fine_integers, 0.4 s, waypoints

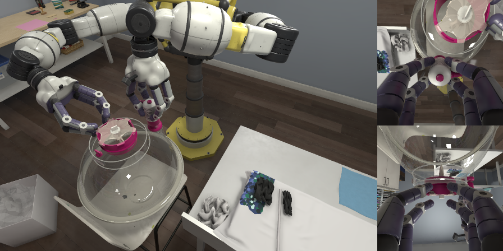R 904 -53 1096, 9 86 -50, -99 10 0, 40, tips 29 -33 234, 29 32 235, -29 32 234, -29 -33 235. L 768 104 1094, 10 -2 -99, -16 -99 0, 25, tips 31 24 234, 29 -27 234, -29 -19 233, -29 17 233. Camera 1269 477 1655, -62 -26 -74, -37 93 -2
90446,-5323,109574,-14870,16455,8631,4006,2940,-3324,23448,2948,3242,23486,-2948,3248,23441,-2948,-3251,23462,76814,10421,109366,31177,-2511,1599,2524,3061,2390,23397,2948,-2694,23420,-2948,-1893,23326,-2948,1690,23271

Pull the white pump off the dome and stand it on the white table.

90423,-5270,109159,-14908,16460,8597,4219,2948,-3299,23508,2948,3472,23621,-2948,3325,23469,-2948,-3291,23474,76883,10405,111698,31172,-2508,1653,1001,2860,-417,22095,3048,1310,21517,-2848,1510,21724,-2848,-1514,21670
